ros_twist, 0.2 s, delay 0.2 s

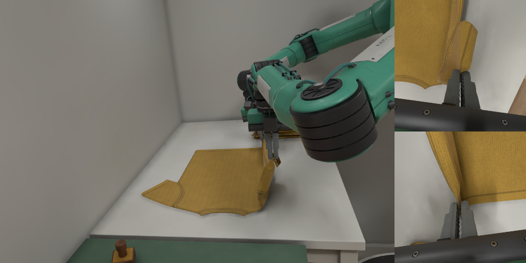R 534 -61 833, -15 -2 -99, 97 19 -15, 4. L 435 246 899, -1 -1 -100, -98 -19 1, 4. Base. Camera 242 1090 1259, 41 -86 -31, -91 -39 -12

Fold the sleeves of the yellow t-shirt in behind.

right_twist: {linear: {x: 0.020, y: 0.003, z: 0.000}, angular: {x: -0.03, y: 0.14, z: -0.01}}
right_gripper: {position: 0.003}
left_twist: {linear: {x: 0.082, y: 0.016, z: 0.004}, angular: {x: -0.04, y: 0.20, z: 0.00}}
left_gripper: {position: 0.001}
cmd_vel: {linear: {x: 0.000, y: 0.000}, angular: {z: 0.00}}
